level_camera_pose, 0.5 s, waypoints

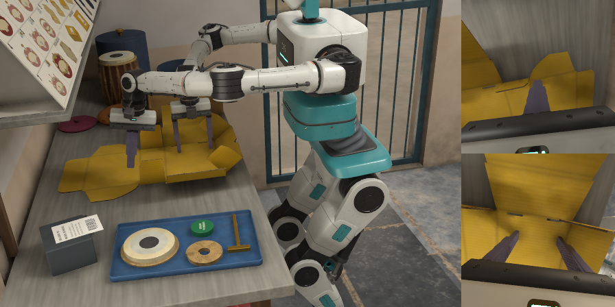R -174 788 1591, 0 100 0, 99 0 15, 96. L -347 722 1372, -19 98 -3, -97 -20 -15, 0. Base. Camera 803, -3 46 89, 100 6 0
R457697648500600500599500515096 L413680593481598497403480485000 B500500500

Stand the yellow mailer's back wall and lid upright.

R457701648501600500599499515096 L419681594481598497403481485000
